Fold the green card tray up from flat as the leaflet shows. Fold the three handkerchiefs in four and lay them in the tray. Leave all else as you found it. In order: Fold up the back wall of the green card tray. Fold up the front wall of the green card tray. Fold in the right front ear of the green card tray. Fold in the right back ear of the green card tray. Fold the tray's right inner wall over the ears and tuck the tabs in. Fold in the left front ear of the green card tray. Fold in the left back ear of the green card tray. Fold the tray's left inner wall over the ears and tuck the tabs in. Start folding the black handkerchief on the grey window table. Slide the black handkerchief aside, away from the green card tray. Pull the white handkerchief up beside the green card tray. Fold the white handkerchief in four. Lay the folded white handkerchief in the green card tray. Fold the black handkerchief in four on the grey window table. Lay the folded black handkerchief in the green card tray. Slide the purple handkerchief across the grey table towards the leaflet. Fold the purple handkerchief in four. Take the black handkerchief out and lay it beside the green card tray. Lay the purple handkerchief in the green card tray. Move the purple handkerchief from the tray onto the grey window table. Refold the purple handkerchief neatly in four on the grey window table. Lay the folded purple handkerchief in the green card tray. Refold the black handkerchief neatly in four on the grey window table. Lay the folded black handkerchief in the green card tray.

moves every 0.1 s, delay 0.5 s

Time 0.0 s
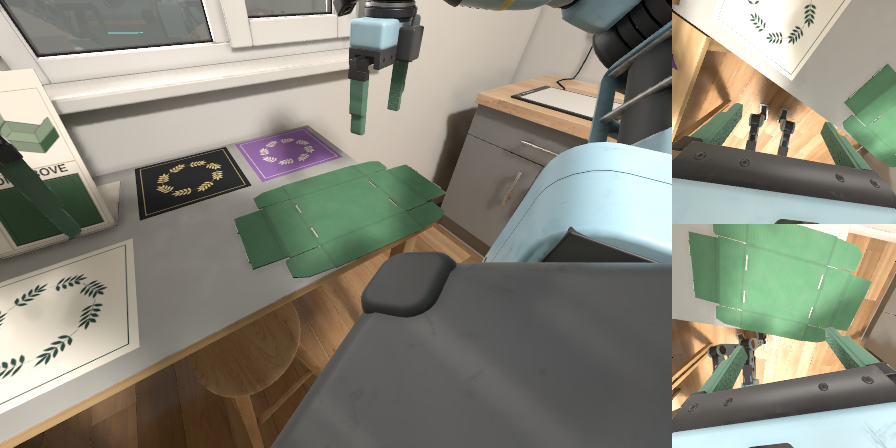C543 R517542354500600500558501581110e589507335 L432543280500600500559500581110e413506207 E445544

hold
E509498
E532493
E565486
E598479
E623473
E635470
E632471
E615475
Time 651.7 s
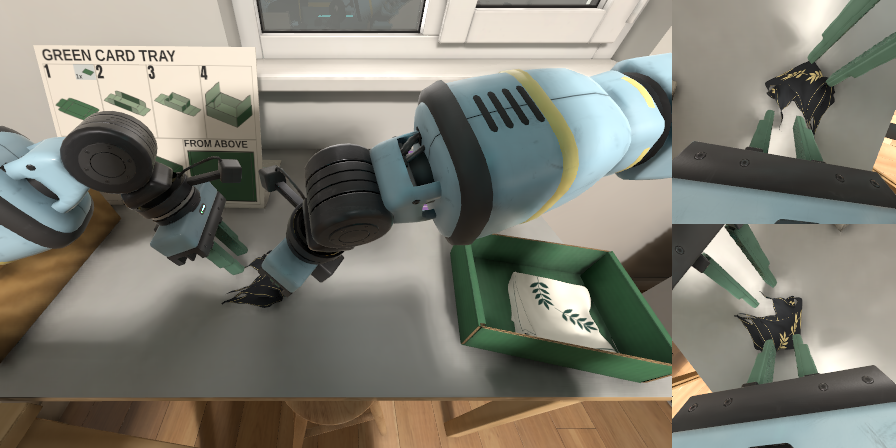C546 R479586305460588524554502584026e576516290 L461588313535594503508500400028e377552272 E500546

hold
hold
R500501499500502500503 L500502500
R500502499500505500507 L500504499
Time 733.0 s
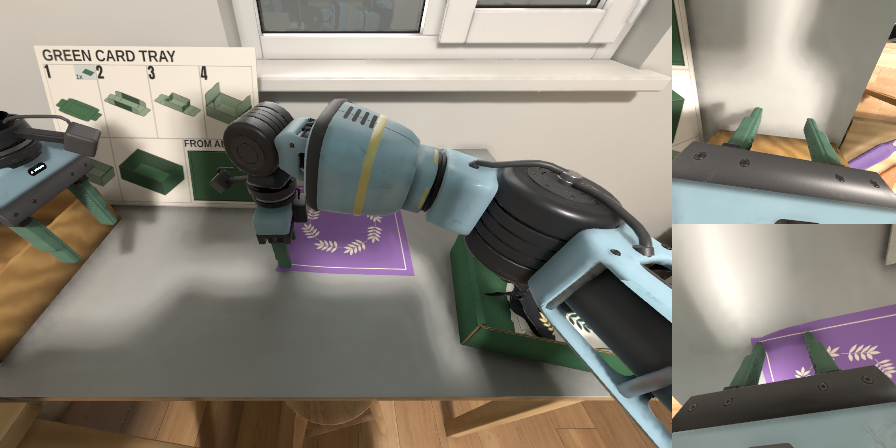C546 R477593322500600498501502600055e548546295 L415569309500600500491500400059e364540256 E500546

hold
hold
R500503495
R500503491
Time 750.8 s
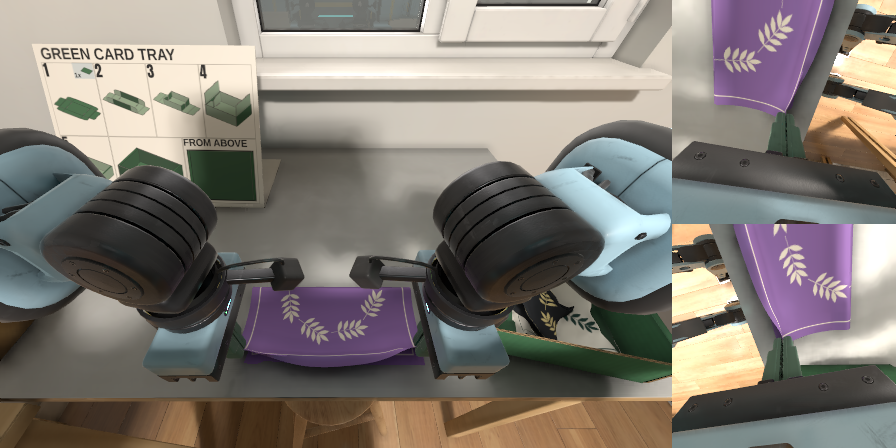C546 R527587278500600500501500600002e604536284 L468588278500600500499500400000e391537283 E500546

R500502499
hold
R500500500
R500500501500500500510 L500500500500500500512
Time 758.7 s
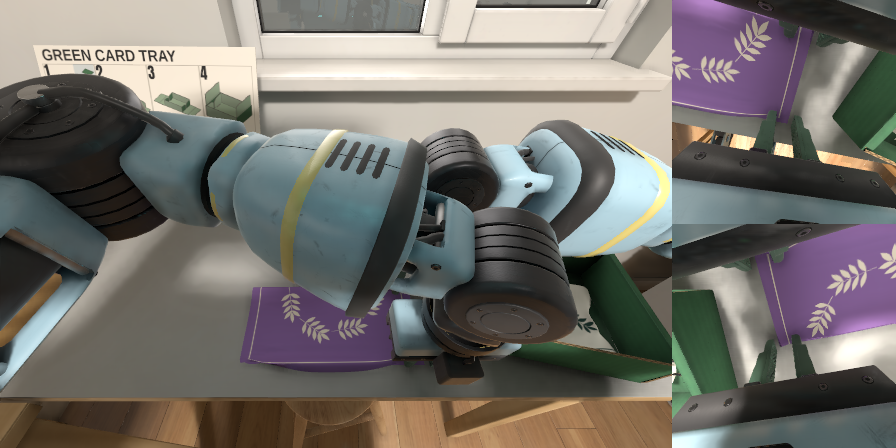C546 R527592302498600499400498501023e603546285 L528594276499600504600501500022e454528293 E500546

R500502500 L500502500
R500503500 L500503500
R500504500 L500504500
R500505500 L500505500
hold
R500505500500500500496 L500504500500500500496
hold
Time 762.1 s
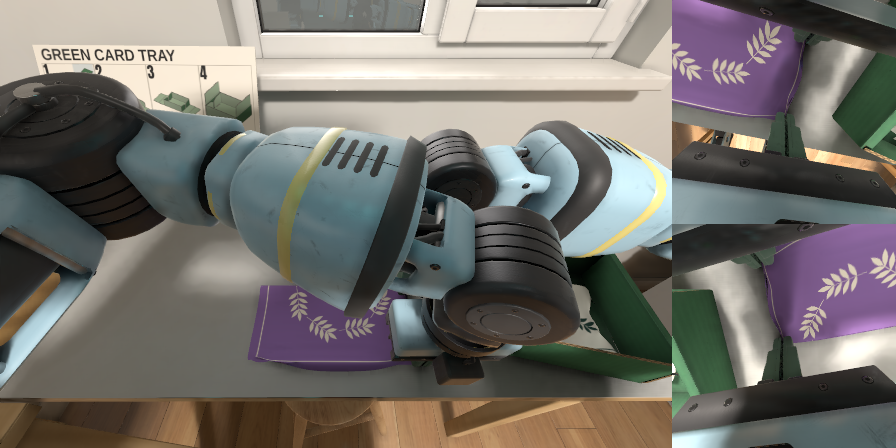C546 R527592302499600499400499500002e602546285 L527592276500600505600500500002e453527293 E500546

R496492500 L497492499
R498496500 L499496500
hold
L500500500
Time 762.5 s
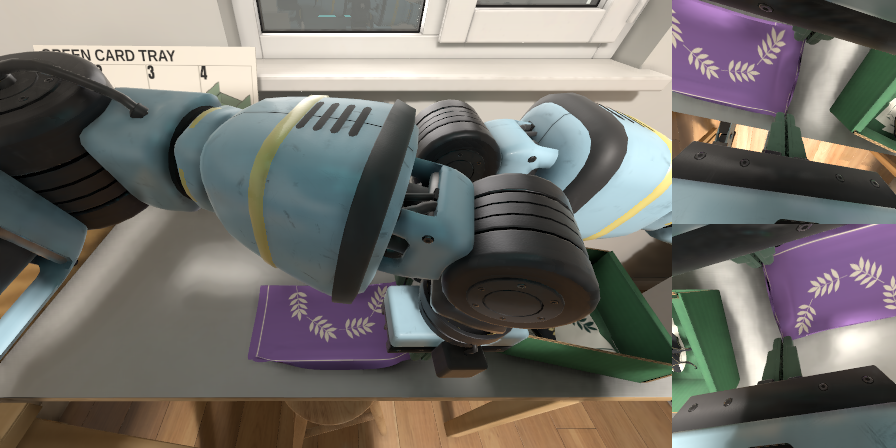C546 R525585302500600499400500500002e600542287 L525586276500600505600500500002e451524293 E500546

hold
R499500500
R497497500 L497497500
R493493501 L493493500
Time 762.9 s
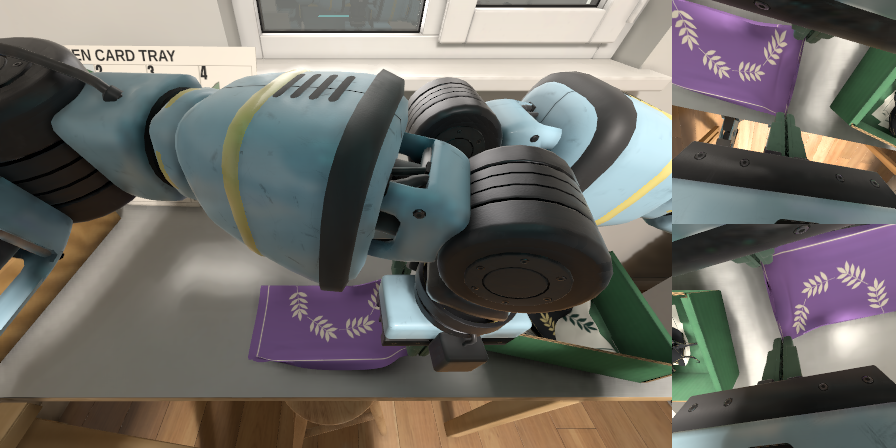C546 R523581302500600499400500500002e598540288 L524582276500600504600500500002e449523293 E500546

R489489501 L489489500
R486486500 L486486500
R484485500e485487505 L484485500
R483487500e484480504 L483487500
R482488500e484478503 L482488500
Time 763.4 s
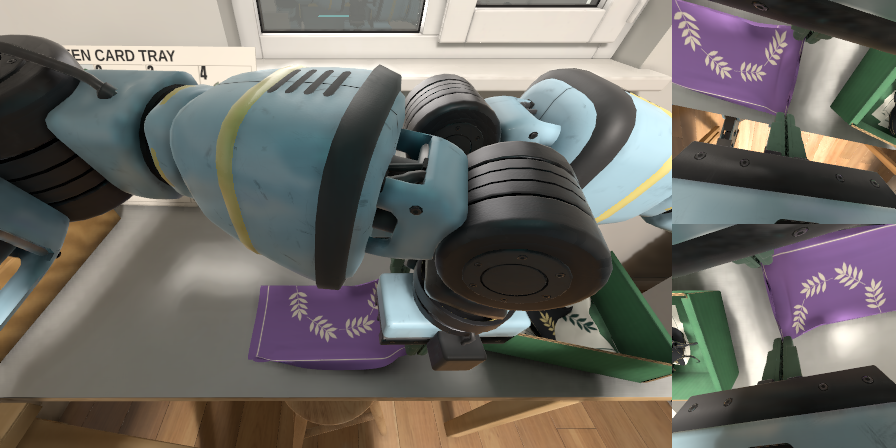C546 R522580302500600499400500500002e597540288 L523581276500600505600500500002e448522293 E500546

R481489500e482484504 L481489500e481492498
R480491501e481491504 L481490500e479493498
R480492501 L481492500e480495498
R480494500 L480494500
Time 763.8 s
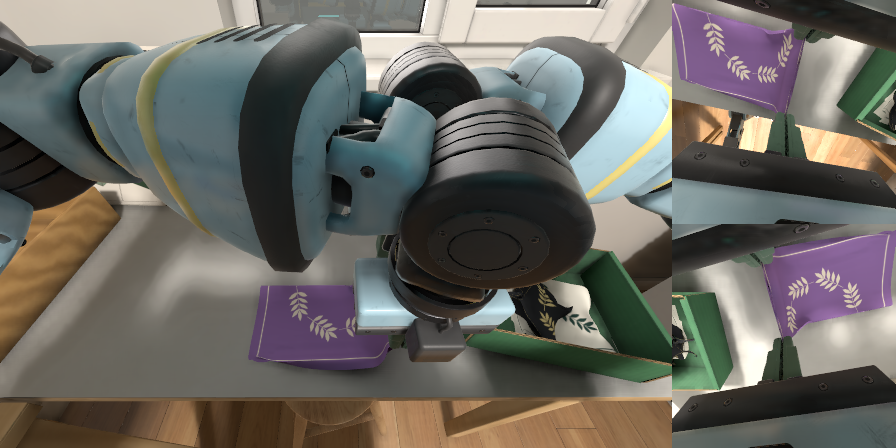C546 R516574302500600499400500500002e592536290 L517575276501600505600499500002e442520293 E500546

R479496500 L479496500
R478498500 L478498500
R478500501 L478500500
R479503501 L479503500
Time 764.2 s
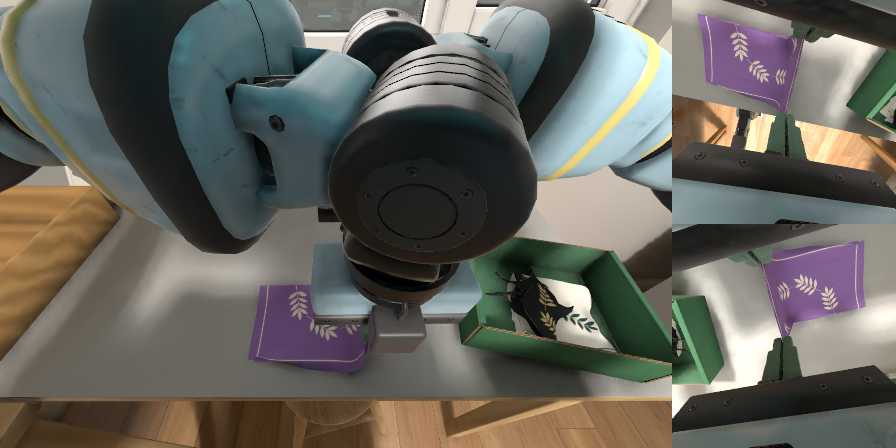C546 R508569302500600499400500500002e584529292 L509570276501600505600499500002e434517292 E500546

R480506500 L480506500
R480507500 L480507500
R480508500 L480507500
R481509500 L481509500
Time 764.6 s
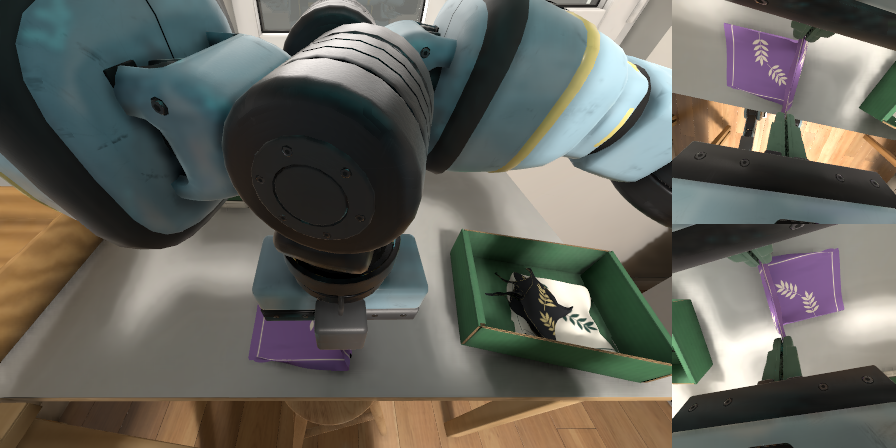C546 R500568302500600499400500500002e575527293 L501569276500600505600500500002e425516292 E500546

R482511500e483500500 L482512500
R483513500e485503500 L483514500
R484514500e486505500 L483514500
R485515500e487507500 L485515500
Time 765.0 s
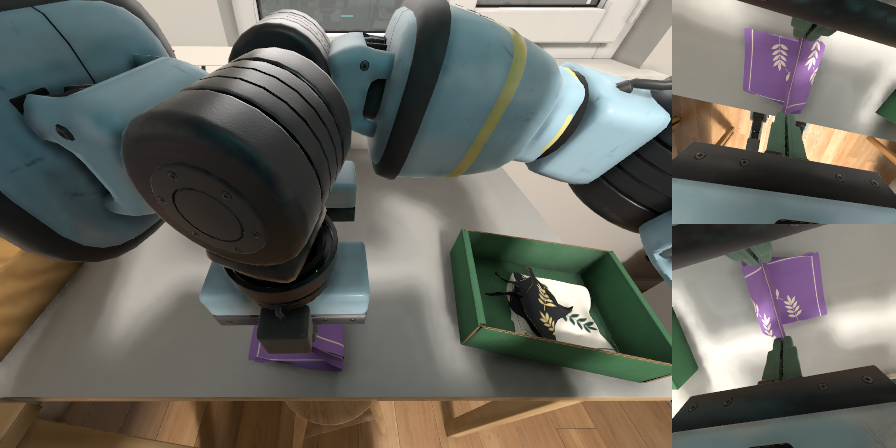C546 R490570303500600499400500500002e566528294 L490571277500600505600500500002e416519290 E500546

R485516500501500500500 L486516501
R487517501 L486517501
R489517500 L488517500
R491514500 L491514500
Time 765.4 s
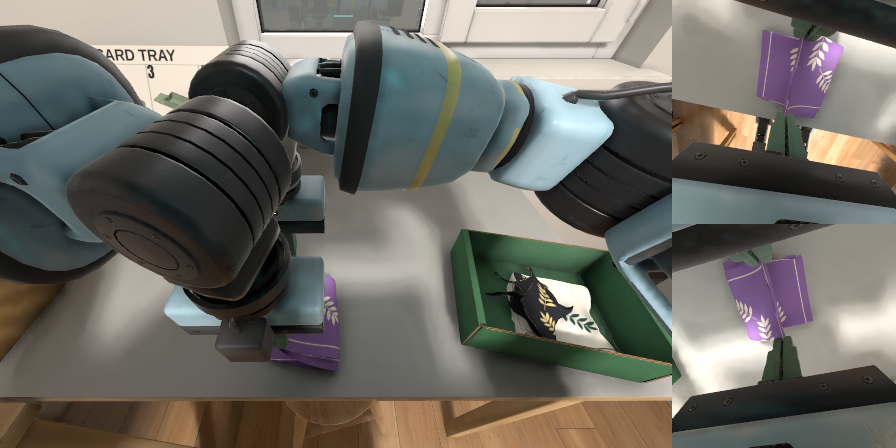C546 R482575303500600499400500500002e559529295 L483577277500600505600500500002e407522289 E500546

R494511500 L494510500
R497506500 L497505500
L499502500
hold
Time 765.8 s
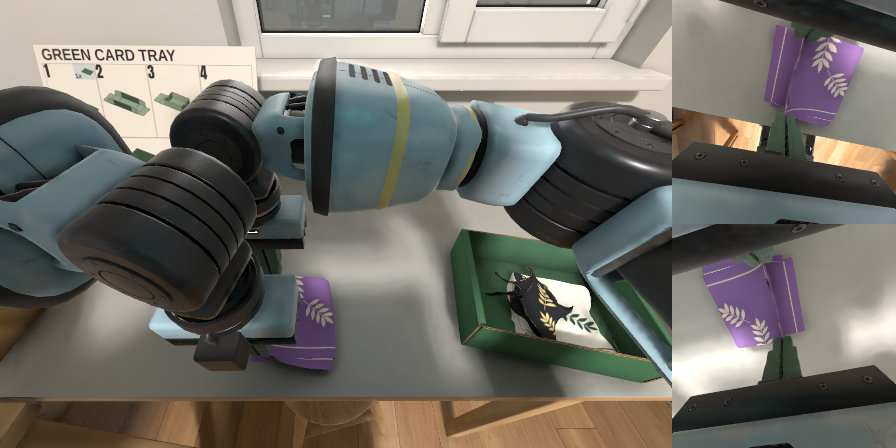C546 R476582303500600500400500500002e553533295 L476584277500600505600500500002e401527287 E500546

hold
R497504500 L497504500
R494508500 L494508500e493503497
R493510500 L493510500e493502496
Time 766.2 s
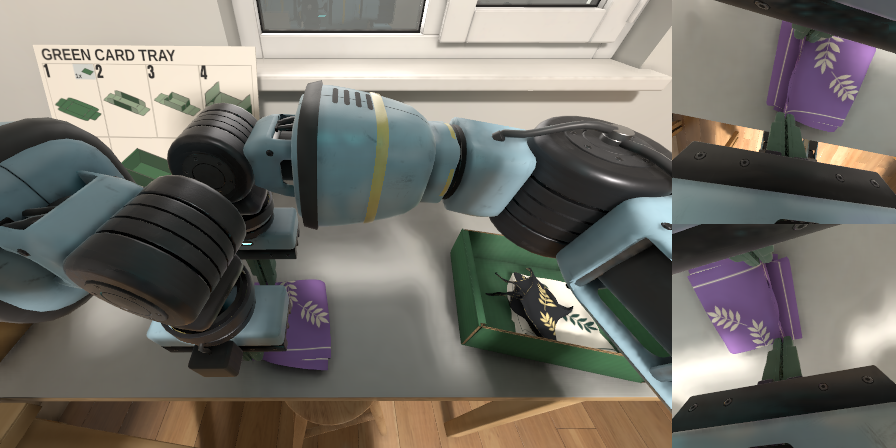C546 R474586303500600500400500500002e550536295 L474587277500600505600500500002e398530286 E500546

R494509500 L493509500e493505497
R496506500 L496506500e495503498
Le498503500
hold
hold
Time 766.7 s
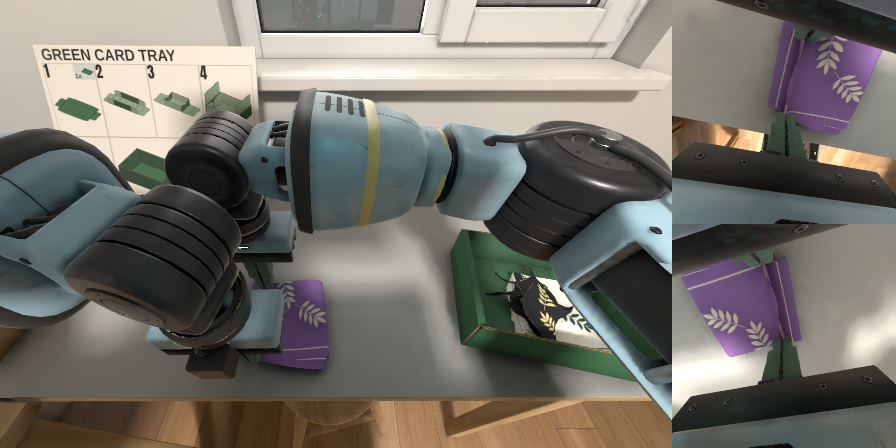C546 R472588303500600500400500500002e549537294 L473589277500600505600500500002e396531286 E500546

R500498501 L500499500
hold
R500501500500500500510 L500501500500500500510
R500501500500500500508 L500500500500500500508
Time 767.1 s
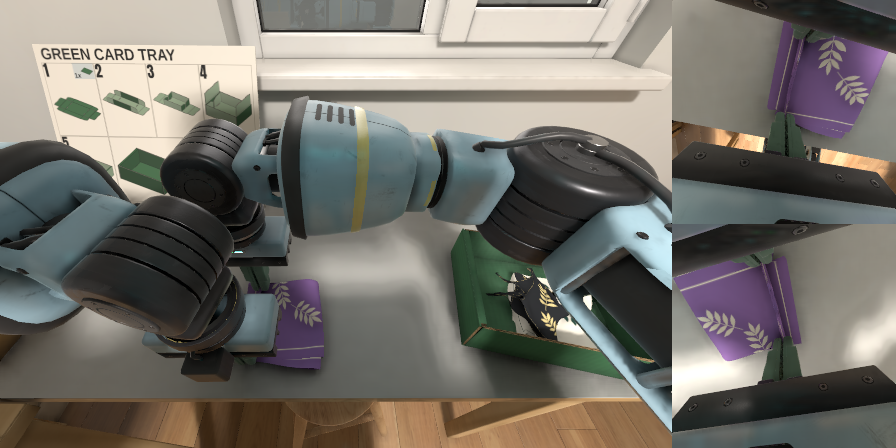C546 R471590303500600500400500500002e547537294 L471591277500600505600500500002e394531284 E500546

hold
hold
hold
hold
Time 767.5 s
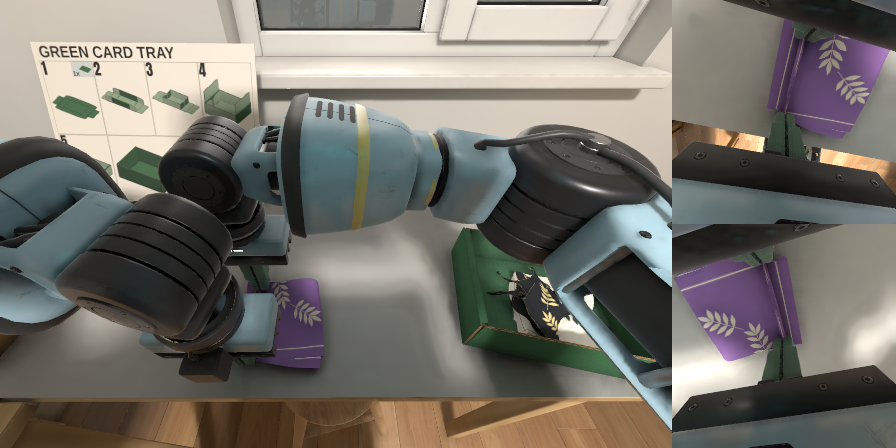C546 R471589303500600500400500500002e547537294 L471590277500600505600500500002e394531284 E500546

R500500500500500500509 L500500500500500500509
hold
hold
hold
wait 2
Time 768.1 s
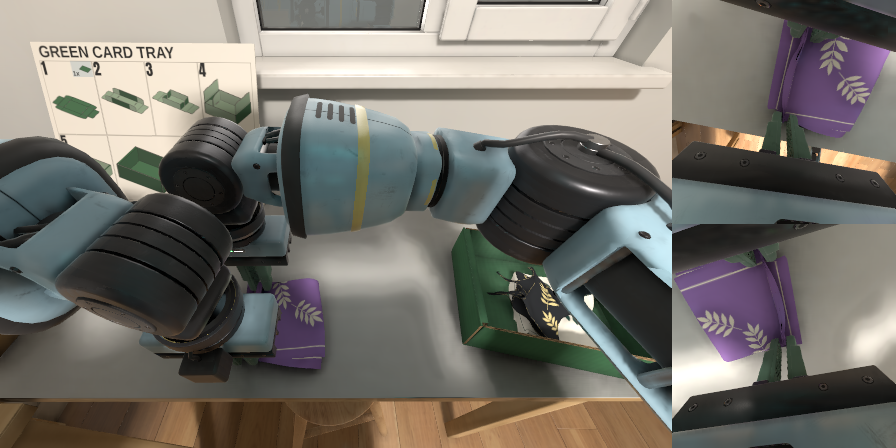C546 R471589303500600500400500500010e547537294 L471590277500600505600500500009e394531284 E500546

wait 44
R500500500500500500506 L500500500500500500506
hold
hold
hold
hold
hold
hold
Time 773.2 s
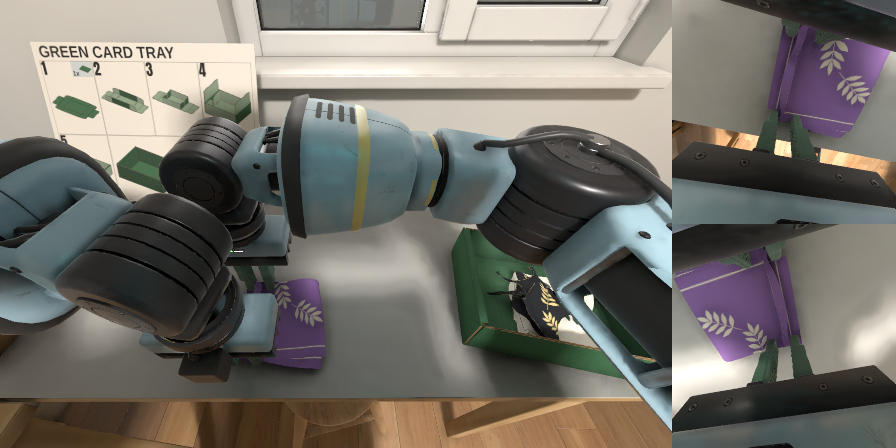C546 R471589303500600500400500500018e547537294 L471590277500600505600500500018e394531284 E500546

hold
hold
hold
hold
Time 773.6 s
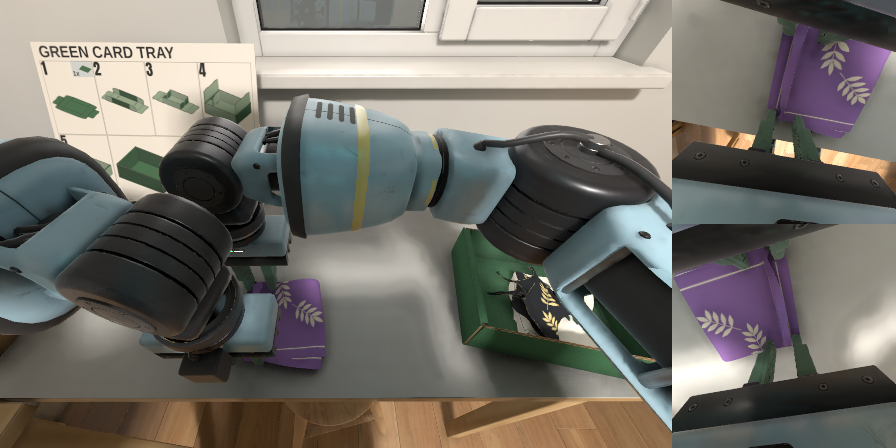C546 R471589303500600500400500500024e547537294 L471590277500600505600500500024e394531284 E500546

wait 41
R500494500 L500493500
R501488500 L498486500500501500503
R504485499 L492482502499504500500
R509484499 L484481503499507500505
R516487498 L476483505499510500500
R522491497 L471486506499513500505
R524494497 L470488506499513500500
R524494497 L470488506499513500505
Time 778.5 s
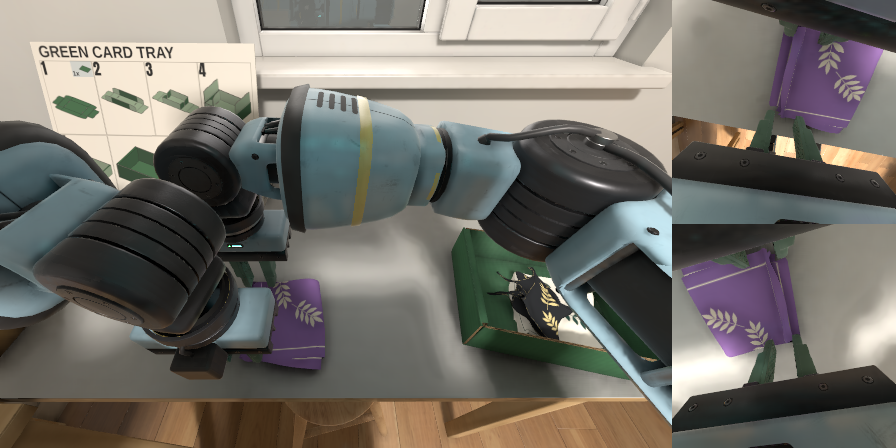C546 R471586303500600500400500500024e547536294 L470587277500600505600500498027e394530284 E500546

R525494497e525493500 L470488506499514500500
R525494497e523495500 L470488506499514501505
R525494497e524497499 L470488506499513501500e480500475
R524495496 L470488506499513500503
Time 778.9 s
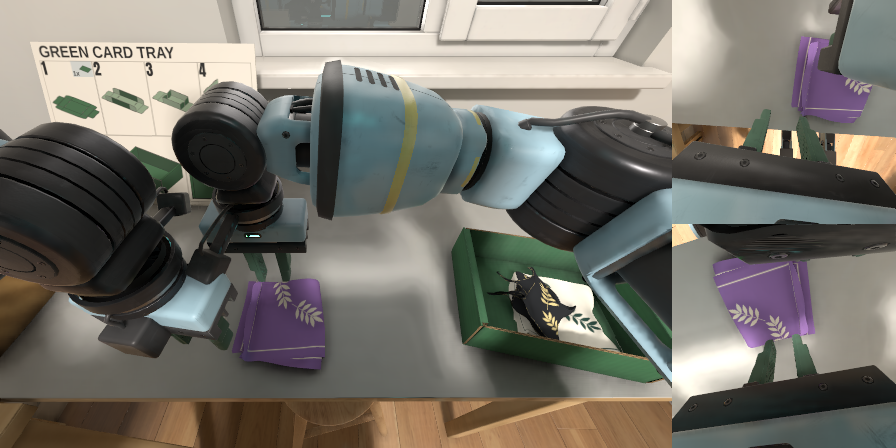C546 R479581301500600500400500500024e554534295 L460580279501600503598500482037e383529276 E500546

R519495497 L475489505499511500500
R514498498 L482494503499508501500
R507498499 L491497502
R503499500 L498499501500501500500
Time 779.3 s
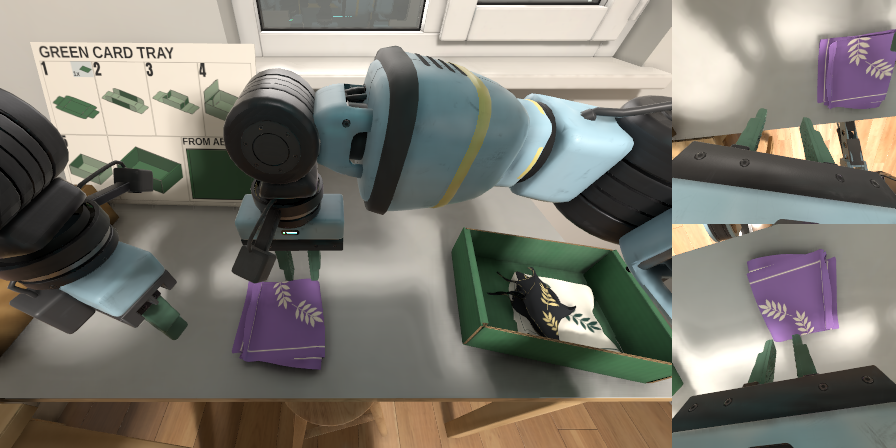C546 R489578300500600500400500500024e564532295 L447574282501600501593500463047e372530265 E500546

R500500500
hold
hold
hold
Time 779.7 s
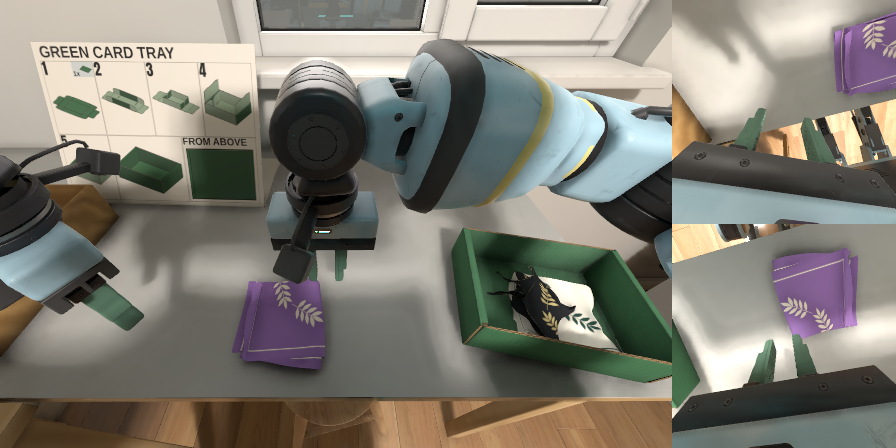C546 R497577299500600500400500500024e573532294 L437571284501600500587499450050e366531257 E500546

R499503497
R498506493500499500500
R497509489500497501500
R496511487500496501497
R496512486500497501500
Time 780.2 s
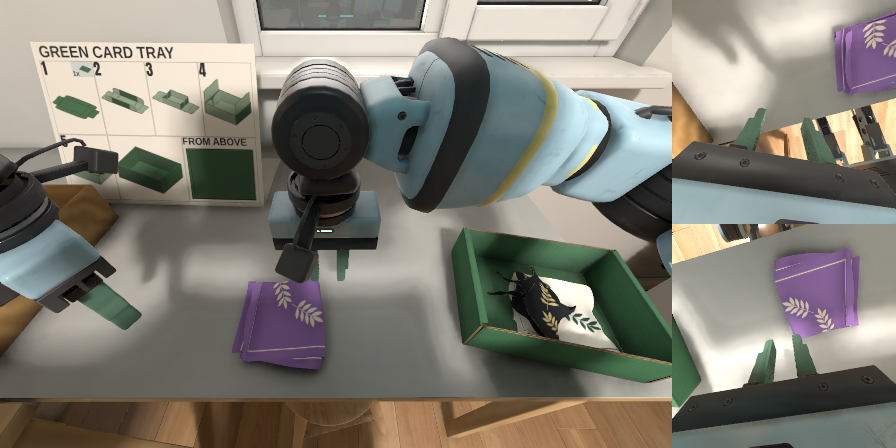C546 R497577299500600500400500500024e573532294 L437571284501600500586499450050e366531256 E500546

R495512485500497501500
R496510488500497501500
R498507492500498500500
R499504496500499500500
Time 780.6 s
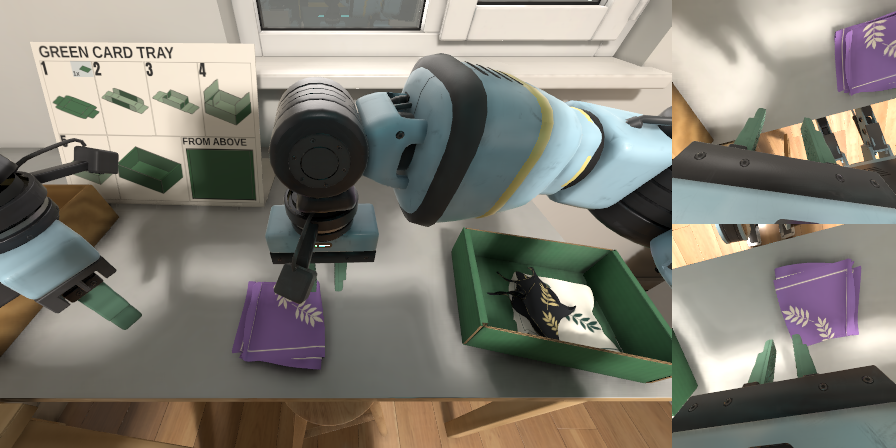C546 R496580295499600500400499497024e573533294 L437571284501600500586499450050e366531257 E500546

hold
R500500500
hold
hold
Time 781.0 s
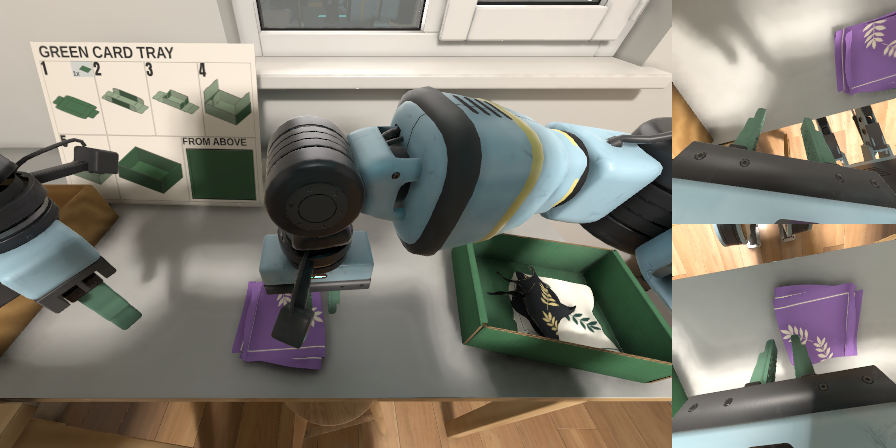C546 R494584290498600500400498493021e572536295 L437571284501600500586499450050e366531257 E500546

R500502500
R500504500
R500507500
R499509500
R499509499e500501500
R499509499500500501500
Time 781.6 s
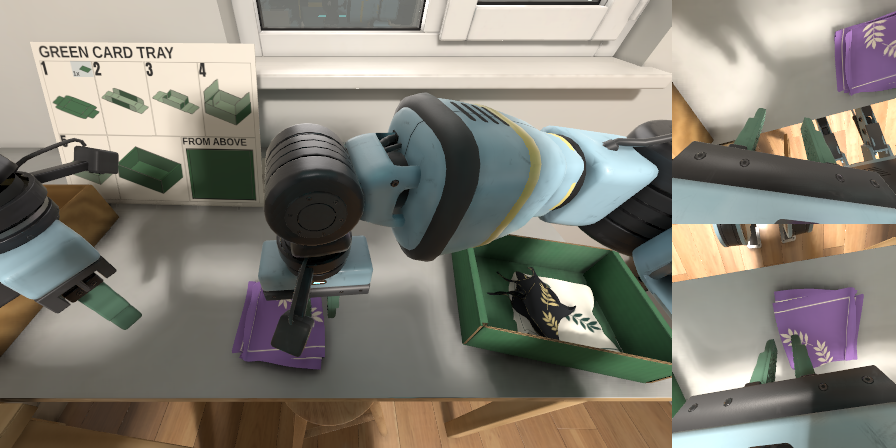C546 R494585289498600500400498492021e572537295 L437571284501600500586499450050e366531257 E500546

R500507500
R500506500
hold
hold
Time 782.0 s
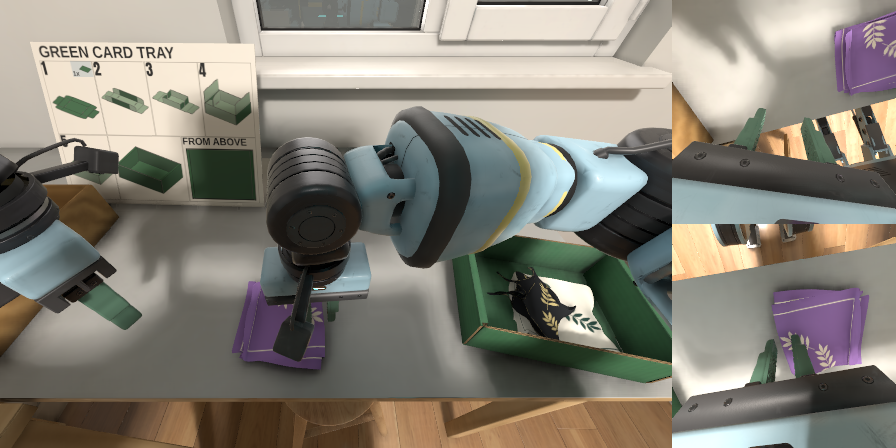C546 R494588289498600500400498493021e572538295 L437571284501600500586499450050e366531257 E500546

hold
R500501500
R500502500
R500502500
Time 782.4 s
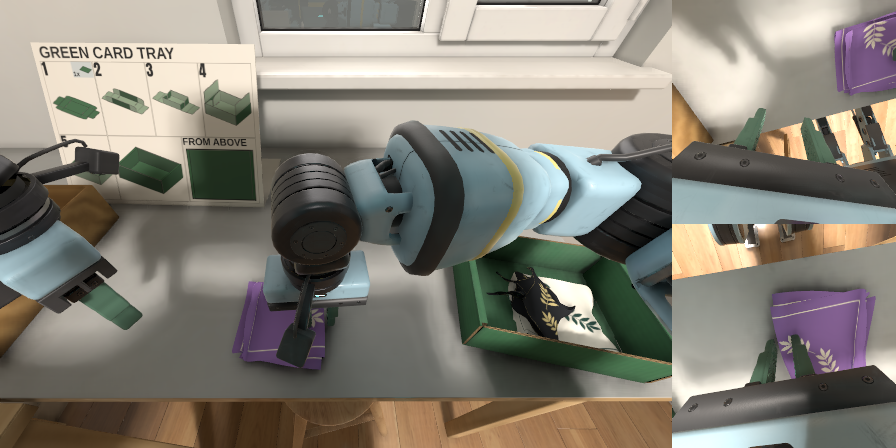C546 R494591289497600500400497493021e572540295 L437571284501600500586499450050e366531257 E500546

R500502500
R500503500500500500497
R500503500
R500503500500500500496
R501503500
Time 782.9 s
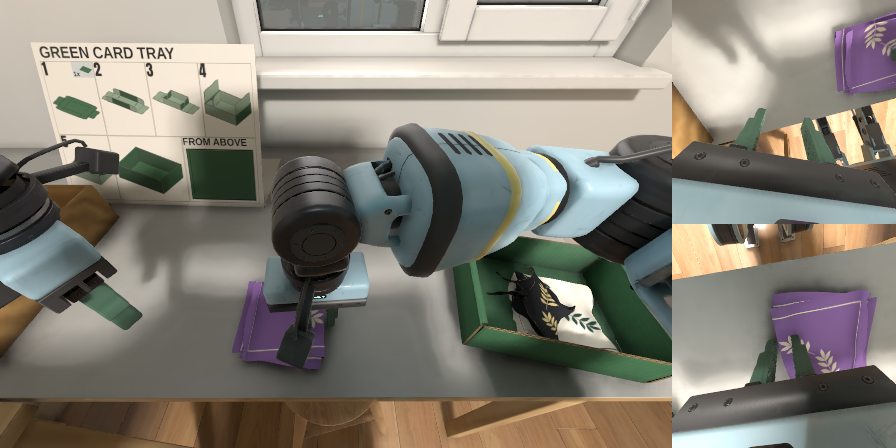C546 R494592289497600500400497493021e572540295 L437571284501600500586499450050e366531257 E500546

R501503500500500499497
hold
R501503500500500499497
hold
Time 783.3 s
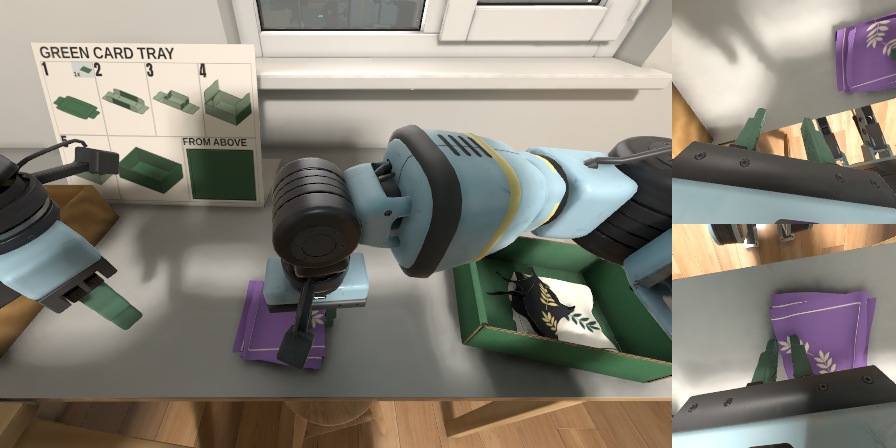C546 R494592289497600500400497493016e572540295 L437571284501600500586499450050e366531257 E500546

R502502500500500500497
hold
R501503500500500500504
R500503500500500499500
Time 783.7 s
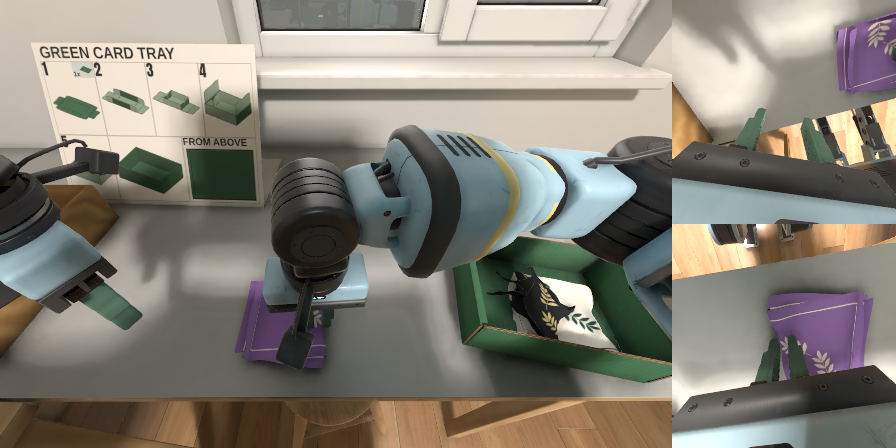C546 R493592289497600500400497493010e572540295 L437571284501600500586499450050e366531257 E500546

R500502500500500499497
hold
hold
hold
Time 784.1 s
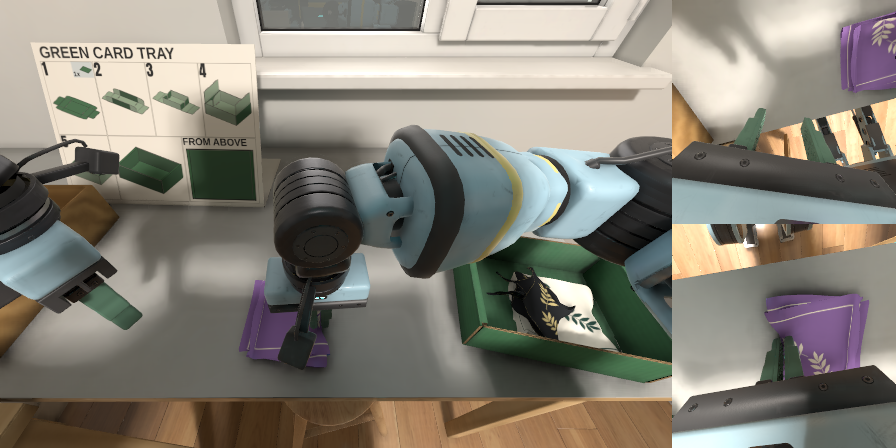C546 R494592289497600500400497493005e572540295 L437571284501600500586499450050e366531257 E500546

hold
R501503501
hold
hold
R500502500
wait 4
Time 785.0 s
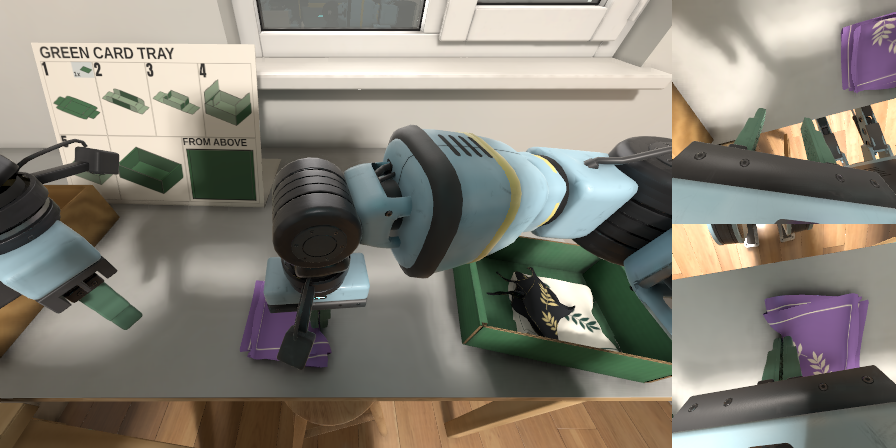C546 R494592289497600500400497493002e572540295 L437571284501600500586499450050e366531257 E500546

R501503500
hold
hold
R500502501
hold
hold
R501503500
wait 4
R500502500
hold
hold
R501503500
hold
hold
hold
R501502500
hold
hold
R500503500
hold
hold
hold
R501502500
hold
hold
hold
R500503500
hold
hold
hold
R501502500
hold
hold
R500503500
hold
hold
hold
R501502500
hold
hold
R500499501
R500496501500500499500
R499491500500500498500
R498487500
R498485500500500499500
R498485500500500499500
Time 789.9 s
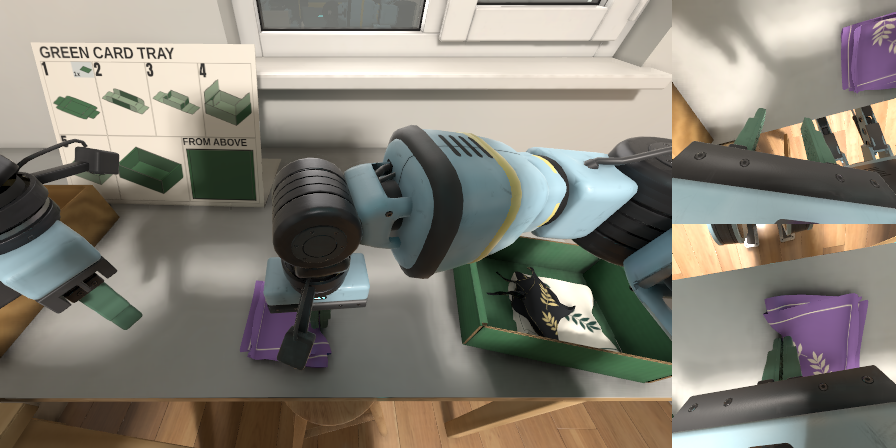C546 R494592289497600500400497493002e572540295 L437571284501600500586499450050e366531257 E500546

R498485500
R498486501
R499486501
R499486501
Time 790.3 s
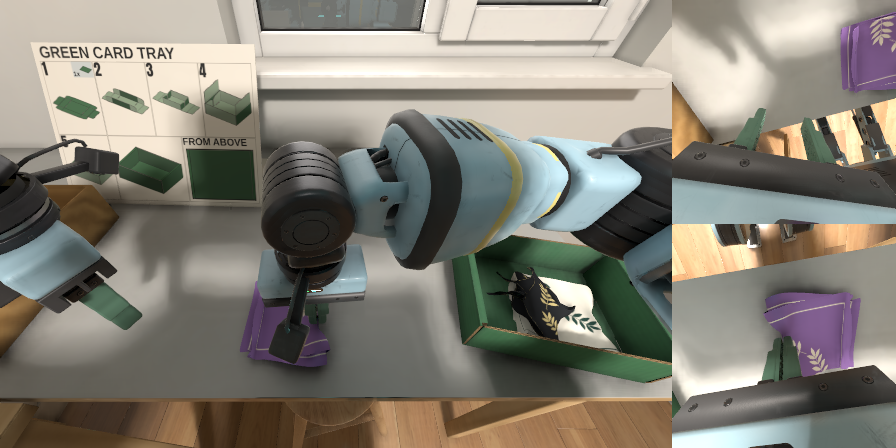C546 R493588289499600500400499493002e571538295 L437571284501600500586499450050e366531257 E500546

R498488500
R499492500
R499496500
hold
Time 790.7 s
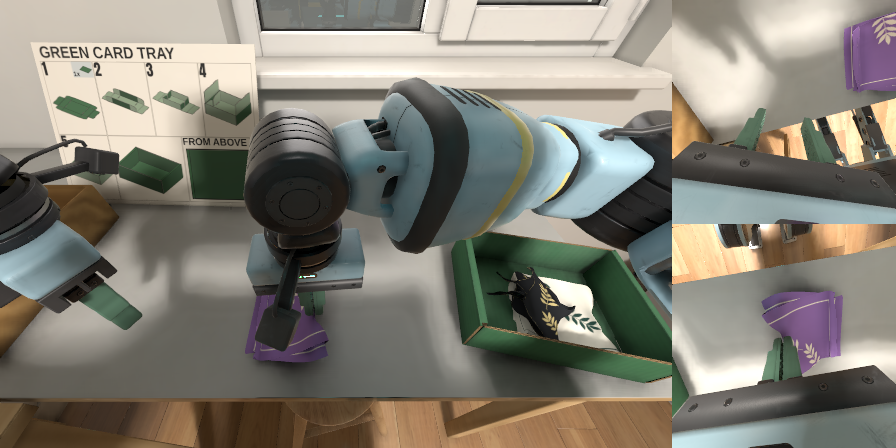C546 R492581289500600500400500493002e569535295 L437571284501600500586499450050e366531257 E500546

R500500500
hold
hold
R500494500
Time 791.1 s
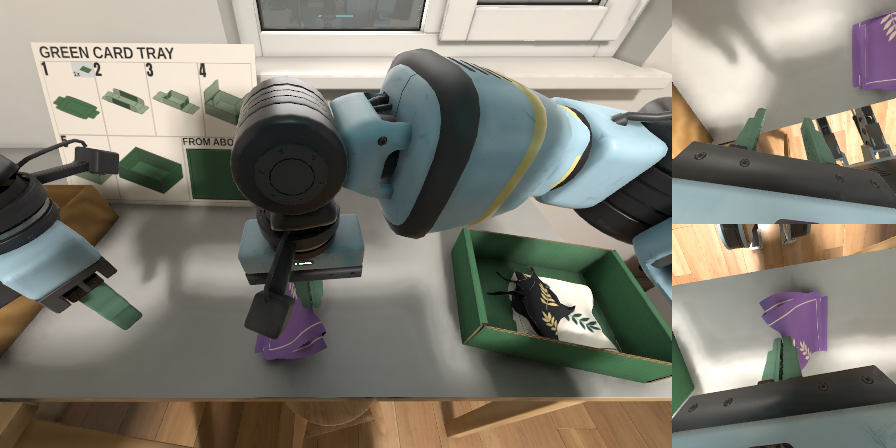C546 R492577289500600500400500493002e568532295 L437571284501600500586499450050e366531257 E500546

R499487501
R498479501
R499474501e498482497 Le500501500
R502471503
R506472503500501500500
R510473503500502500500e509475493
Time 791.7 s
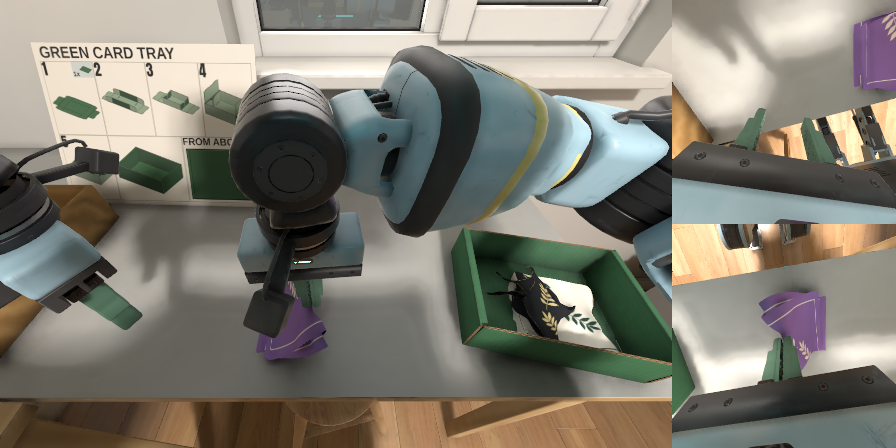C546 R492577289500600500400500493002e568532295 L437571284501600500586499450050e366531257 E500546

R513473504500503500500e514472491
R514474504500503500500e514479492
R514475504500503500500e511486494
R515476504500503499500e511490495
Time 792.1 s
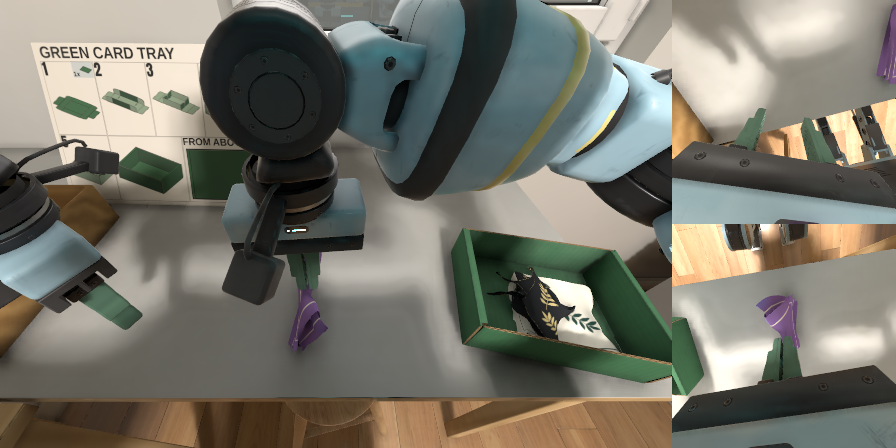C546 R492565290500600500400500492002e568525294 L437571284501600500586499450050e366531257 E500546

R517478504500503499500e512492495
R521485504500503500500e518496495
R525491504500503500500e522499495
R528496504500503500500e524502495
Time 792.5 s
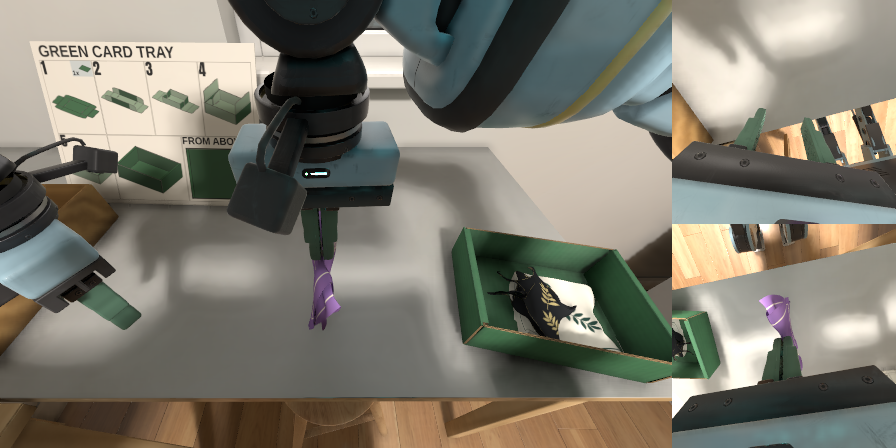C546 R497553292500600500400500496002e572515290 L437570284501600500586499450050e366531257 E500546

R529497504500504500500e526503494
R530498505500504500500e526499491
R529498505500503499500e527491486
R530497504500503499500e527494486
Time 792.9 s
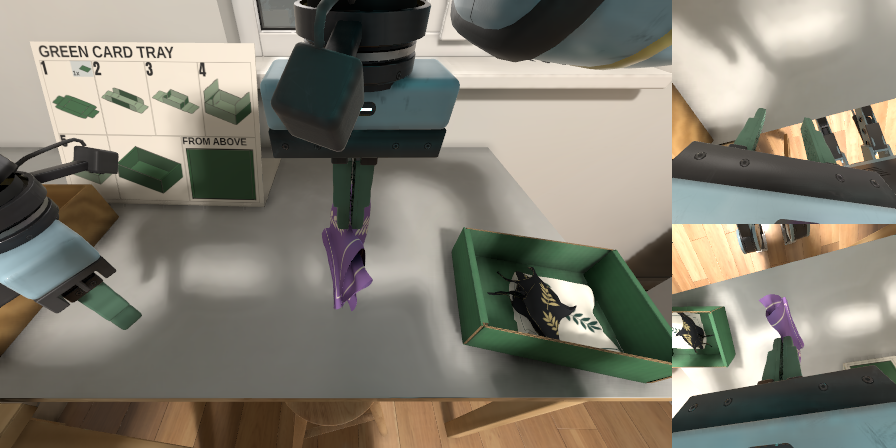C546 R505544293500600501400500501002e578512288 L437570284501600500586499450050e366531257 E500546

R529497504500504500500e526500488
R529499503500503500500
R530499502499503500500
R530500501499503500500
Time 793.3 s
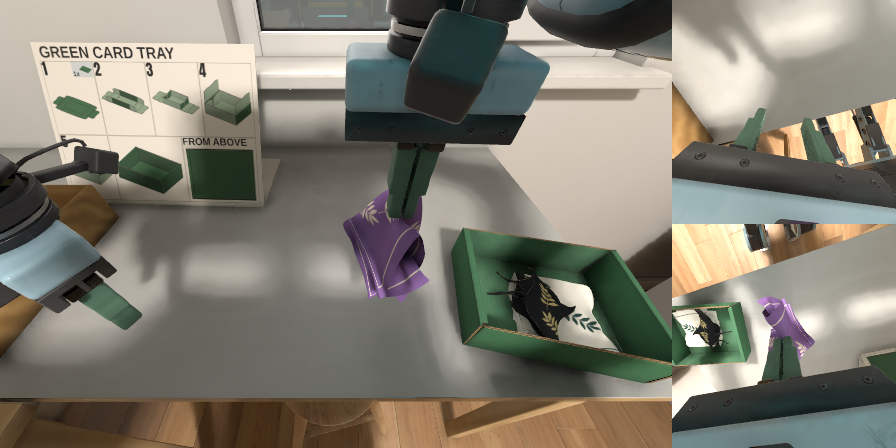C546 R515543295500600501400500505002e590512285 L437571284501600500586499450050e366531257 E500546

R530501501500503500500
R530501501500503499500
R529500501500503499500e520504486
R529500501500503500500e521504484
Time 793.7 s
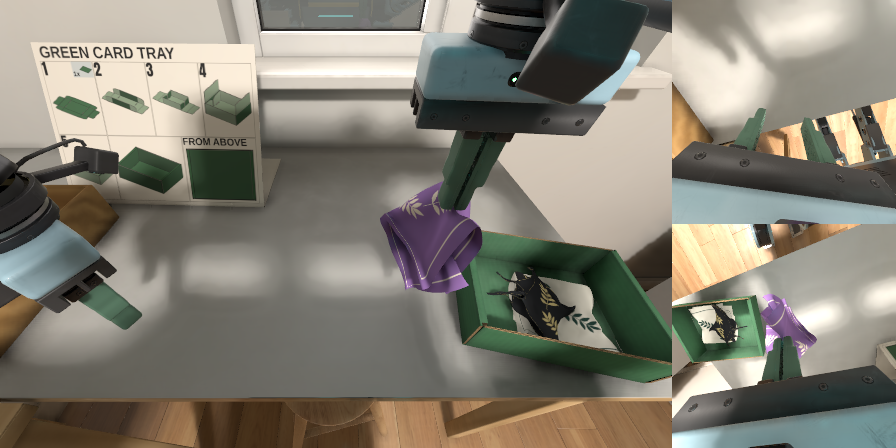C546 R530542297500600501401500511002e601512279 L437571284501600500586499450050e366531257 E500546

R530500500500503500500e521505483
R530501500500503500500
R529501500500503499500
R524501501500502499500
